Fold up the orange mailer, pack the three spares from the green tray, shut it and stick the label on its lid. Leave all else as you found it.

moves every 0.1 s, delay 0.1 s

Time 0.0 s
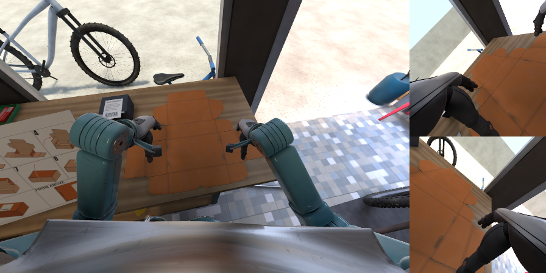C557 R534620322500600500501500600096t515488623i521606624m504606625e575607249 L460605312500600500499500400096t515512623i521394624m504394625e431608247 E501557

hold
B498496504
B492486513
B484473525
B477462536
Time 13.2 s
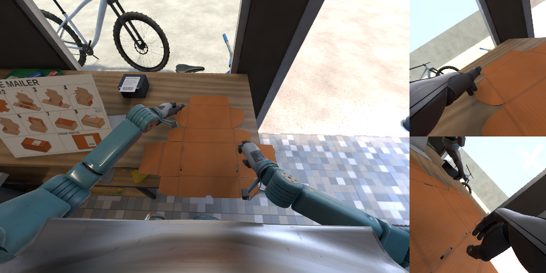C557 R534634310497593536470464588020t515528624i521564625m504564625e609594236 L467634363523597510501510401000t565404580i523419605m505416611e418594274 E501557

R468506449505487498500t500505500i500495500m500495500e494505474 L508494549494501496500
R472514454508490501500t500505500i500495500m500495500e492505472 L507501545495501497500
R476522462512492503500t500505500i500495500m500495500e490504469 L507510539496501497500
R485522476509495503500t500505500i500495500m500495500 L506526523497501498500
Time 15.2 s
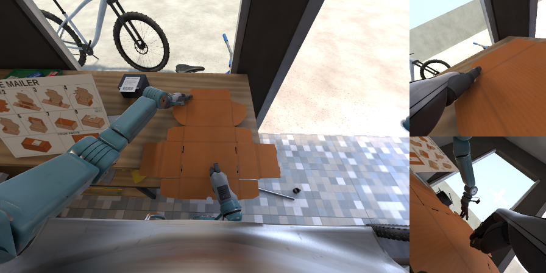C557 R507638307490561579475422557000t515541624i522551626m505549625e581608228 L474642379529596499499500400000t565404580i523420604m505416611e432586288 E501557

R494512510
R499515501
R501515500
R500511500t501509497i499492497m500497498 L500500500
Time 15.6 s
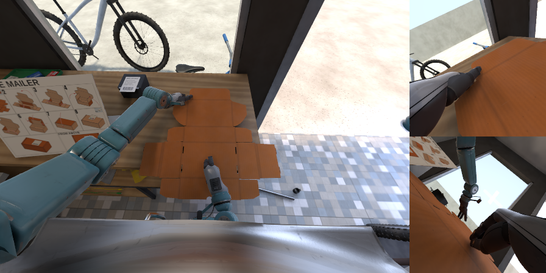C557 R504643312491556582478419554000t514544623i522552626m505550626e576609231 L474642379529596499499500400000t565404580i523420604m505416611e432586288 E501557

Rt503517492i498484493m500492496 Li500500501
Rt504521489i498480490m500490494
R500505501t504519489i496483491 Li500499500
R501504500t503514493i496487494m501492496
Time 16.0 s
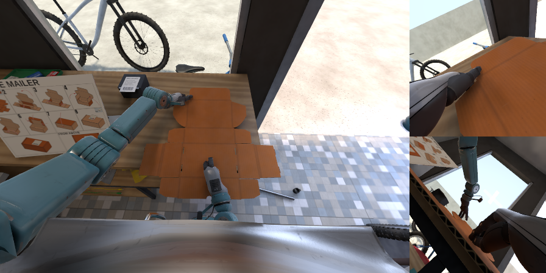C557 R504644311491557582478419554000t513549621i522548625m503550625e576609231 L474642379529596499499500400000t565404580i523420605m505416611e432586288 E501557

Rt504509496i499489495m502494497
Rt504504499i501492497m502495498
Rt504499501i502495498m502496498 L500500501
Rt503498502i499496499m501497499
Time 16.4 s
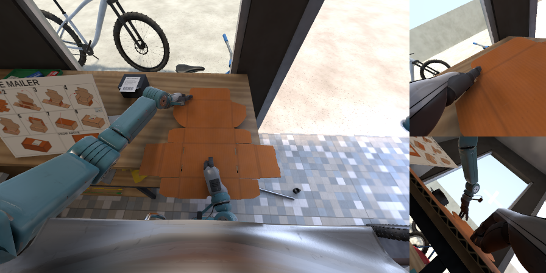C557 R504644312491557582478419554000t513549621i522549625m503551626e576609231 L474642379529596499499500400000t565404580i523419605m505416611e432586288 E501557

Li500501500
hold
hold
Ri499493498m501496498 L501487495499500489500
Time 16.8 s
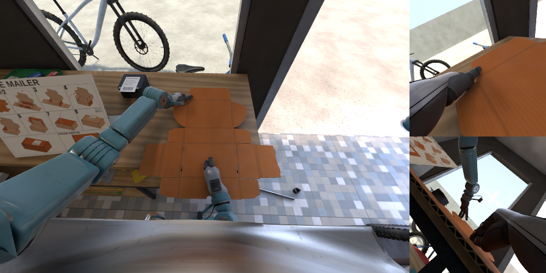C557 R504644311491557582478419554000t513549621i522551626m504552626e576609231 L474642379529596499499500400000t565404580i523420605m505416611e432586289 E501557

Rt503499501 L501474489499500478500
L499469486499500473500
L499470485498501472500
Rm500495498 L499469483497502473500e478507484
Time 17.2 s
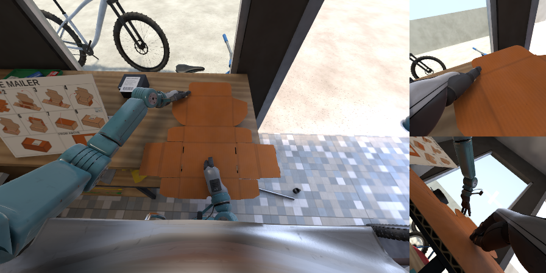C557 R504644311491556582478419554000t513550621i522551626m504552626e576609231 L475631375557582498499499400000t565404580i523419605m505416611e423590282 E501557

L498467479496503474500
L497465475494506478500
L497465471493509484500
L497467467492512489500
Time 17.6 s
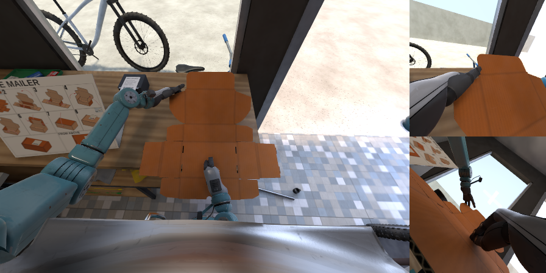C557 R504644311491556582478418553000t513550621i522551626m503552626e576609231 L475616365580559489491494401000t565404580i523419605m505416611e415592276 E501557

L497470463491513493500
L498473461490514500500i500502499
L499477459489516508500
L501481458489515515500
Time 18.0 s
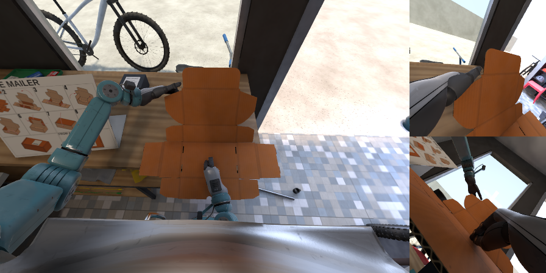C557 R504644311491556582478418554000t513550621i522551626m503552626e576609231 L475603348579552467473482406000t565404580i523419605m505416611e407589274 E501557

L503485457491512519500
L507491459493508523500
L509496462495505525500
L510500465497503526500i501501500
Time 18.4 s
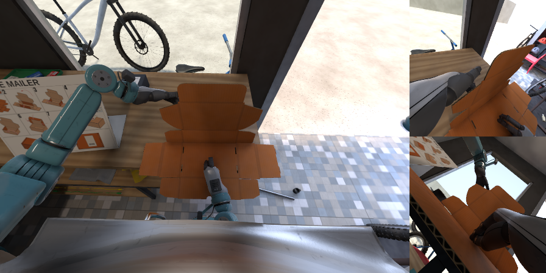C557 R505644311491556582478419554000t513550622i522551626m503552626e576609231 L476598329555566449468461414000t565404580i523420604m505415611e402582277 E501557

L511504467498502526500i500500501m500501500
L510510465500501525500i500499501
L510516462501500522500m500502500e509495511
L509523460503499519500e502492509
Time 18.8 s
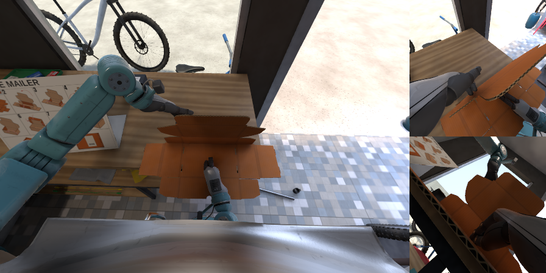C557 R504644311491557582478419554000t513550622i522551626m503552626e576609231 L479602314526581447483450415000t565404580i523420605m505415611e405580283 E501557

L507529461504499516500e501495506
L505534463504500512500e504506498
L503534467503500509500
L502522480
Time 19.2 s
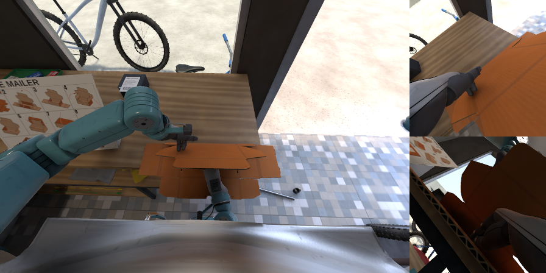C557 R504644311491557582478419554000t513550622i522551626m503552626e576609231 L481614298509588452495453412000t565404580i523420605m505417611e407581283 E501557

L501508493
Lm500500501
Lm500499501
hold
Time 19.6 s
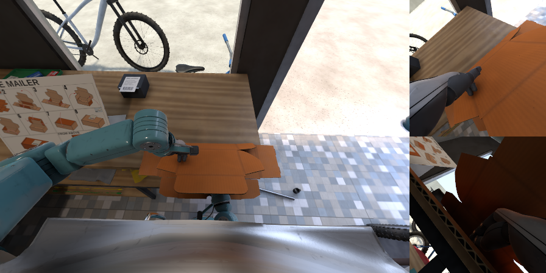C557 R504644311491557582478419554000t513550622i522551626m503552626e576609231 L481618295507588453496453412000t565404580i523420605m505416611e407582282 E501557

hold
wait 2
L500501500500500501500
hold
hold
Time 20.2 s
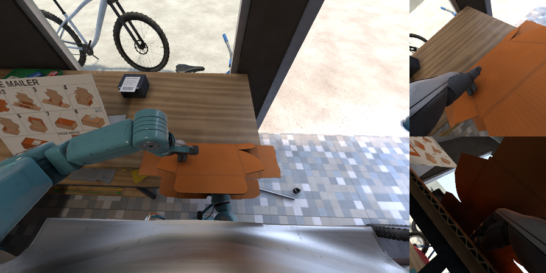C557 R504644311491557582478419554000t513550622i522551626m503552626e576609231 L481618295506588453497453412000t565404580i523420605m505416611e408582282 E501557

hold
hold
Lm501499501
hold
hold
hold
Lm500499501
hold
hold
hold
hold
Lm499499501
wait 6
Lm500499500
hold
L500501500
hold
Lm501499501
hold
L499493507499500498500
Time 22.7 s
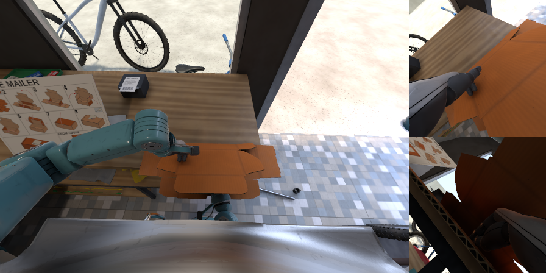C557 R504644311491557582478419554000t513550622i522551626m503552626e576609231 L481618295506588453497453412000t565404580i523420605m505416611e408582282 E501557

L498477521498500494500m500499501
L496467534496501490500
L494465540494501486500
L493470542495501482500
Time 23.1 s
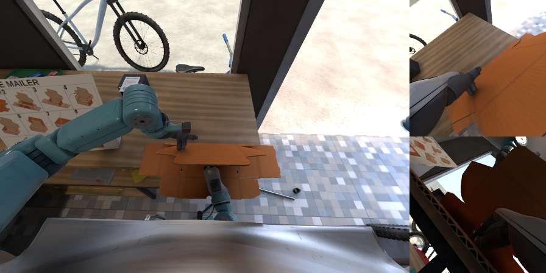C557 R504644311491557582478419554000t513550622i522551626m503552626e576609231 L480606307517584449489450414000t565404580i523420605m505415612e404576285 E501557

L491477544497501478500m500501500
L489485542499500475500
L488492538500499472500
L489497534502498473500m500501499
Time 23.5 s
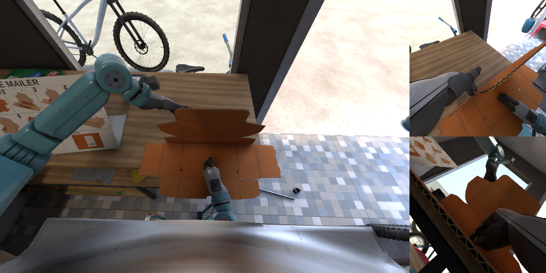C557 R504644311491557582478419554000t513550622i522551626m503552626e576609231 L477598324545572446471455416000t565404580i523420605m505416612e398576280 E501557

L490501531502498476500
L493503527502498481500
L496504523502497486500
L498505519503496490500
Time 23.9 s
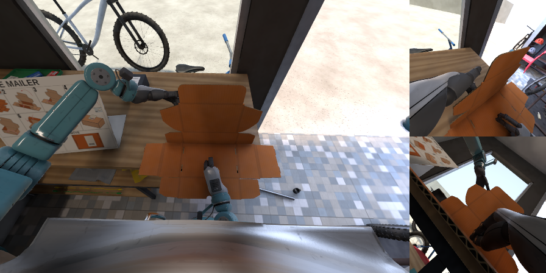C557 R504644311491557582478419554000t513550622i522551626m503552626e576609231 L474598336565557450463468413000t565404580i523420605m505416611e399580277 E501557

L499506516504495493500
R500496500 L492503517504495495500
R500483500 L476498521504494495500
R504472494t503498501i499497499m501498499 L464492516505498499500
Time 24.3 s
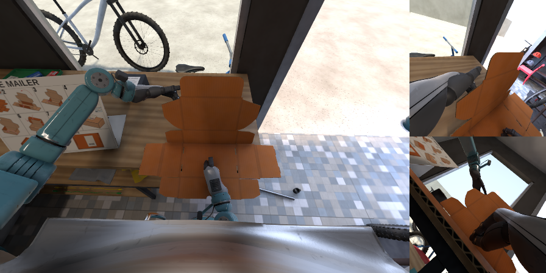C557 R504641311491557582478419554000t513548622i522550626m503551626e577609230 L470599344574553459467476409000t565404580i523420605m505416611e399581275 E501557

R511470482500499500500m501498498 L460486501507504506500
R516476472499496501500t502494502i499501500m500502500 L468486489510509513500
R519485466497492503500t502478504i500518503m500514502e541484486 L481491483512513517500
R521493464495489504500t501461503i502537501m500530501 L491496482513515519500
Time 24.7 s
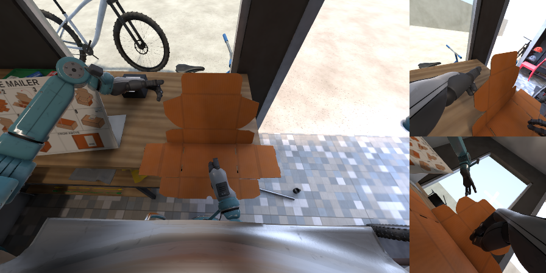C557 R510631301485559579476420555000t513544623i522555627m504555627e590604223 L456595341560569460460483410000t565404580i523420605m505416611e392575274 E501557

R522496463494487504500t502458501i500539499m500534500 L495499482514515520500
R521497462494486505500t501471499i499526497m500523498 L497500480514515520500
R520497462495486505500m500515498 L498500480514515519500
R515499471496489504500t500494499 L498500480513515519500
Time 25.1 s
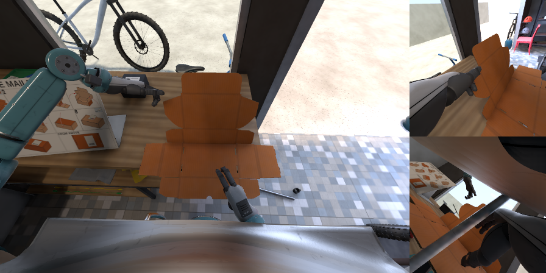C557 R519630285467564569470423556073t515502625i521593626m504588626e609593221 L453595333528590467445487418000t565404580i523420605m505416611e388571273 E501557

R508500486498494502500 L498500480513514519500
L498501479513514519500
L498501479513515519500
L498501484510512515500
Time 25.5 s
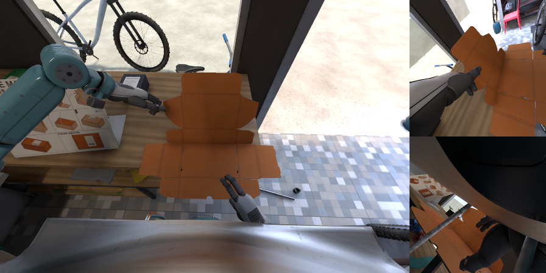C557 R520630281462565566468424556077t515501624i521593626m504593626e613589221 L451596325495598483433484428000t565404580i523420605m505416611e385567272 E501557

L499500492505506507500
hold
L500500500500500500500
hold
hold
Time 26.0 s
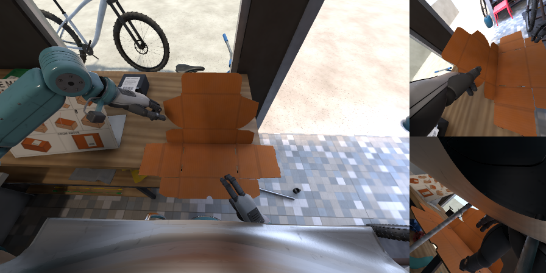C557 R520630281462565566468424556077t515501624i521593626m504593626e613589221 L451596323488599488430483431000t565404580i523420605m505416611e385567272 E501557

hold
Lt507509505i500497506m500499501
Lt511537524i499490516m500494506
Lt495568540i498479518m499489510
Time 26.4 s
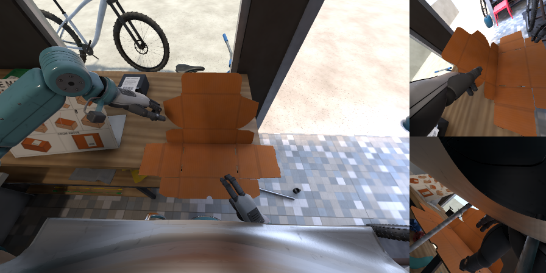C557 R520630281462565566468424556077t515501624i521593626m504593626e613589221 L451596323488599488430483431000t571415587i523415613m505414613e385567272 E501557

Lt458588538i498479511m499482512
Lt447573522i499490504m499484508
Lt455545505
Lt480521497i500499500m500496501
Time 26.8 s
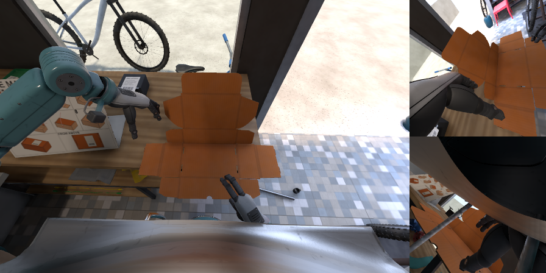C557 R520630281462565566468424556077t515501624i521593626m504593626e613589221 L451596323488599488430483431094t526504626i521396625m504395625e385567272 E501557

Lt489508497
hold
Le506511499
Le514524498
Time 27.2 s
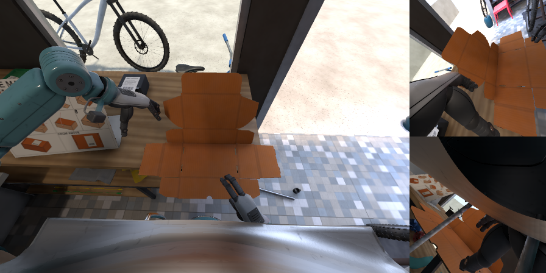C557 R520630281462565566468424556077t515501624i521593626m504593626e613589221 L451596323488599488430483431096t516511623i521395625m504393625e385568272 E501557

Le520530498
Le524531499
Le527531499
Le530529499
